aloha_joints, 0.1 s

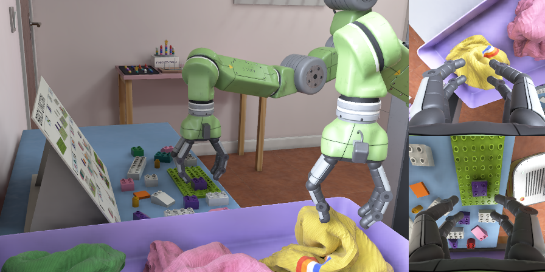R joints 0 -6 68 41 134 129 -32, 532 -200 57, -1 0 -100, -97 25 1, 65, tips 18 -41 146, 18 40 147, -18 35 146, -18 -35 146. L joints 6 -4 79 36 122 145 -109, 539 245 150, 0 0 -100, 71 -71 0, 42, tips 18 29 147, 18 -29 147, -18 -29 147, -18 29 147. Torso joints 630. Base. Camera 1063 672 460, -50 -81 -29, -85 52 3
[0.103, -0.063, 1.386, 0.629, 2.128, 2.536, -1.902, 0.34, 0.018, 0.029, 0.147, 0.018, -0.029, 0.147, -0.018, -0.029, 0.147, -0.018, 0.029, 0.147, 0.003, -0.112, 1.180, 0.717, 2.335, 2.243, -0.551, 0.51, 0.018, -0.041, 0.146, 0.018, 0.040, 0.147, -0.018, 0.035, 0.146, -0.018, -0.035, 0.146, 0.630, 0.000, 0.000, 0.000]

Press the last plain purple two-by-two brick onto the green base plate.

[0.103, -0.061, 1.384, 0.629, 2.129, 2.535, -1.901, 0.33, 0.018, 0.030, 0.147, 0.018, -0.029, 0.147, -0.018, -0.029, 0.147, -0.018, 0.029, 0.147, -0.062, 0.037, 1.097, 0.655, 2.330, 2.252, -0.441, 0.56, 0.018, -0.044, 0.146, 0.018, 0.043, 0.147, -0.018, 0.042, 0.146, -0.018, -0.042, 0.146, 0.630, 0.000, 0.000, 0.000]
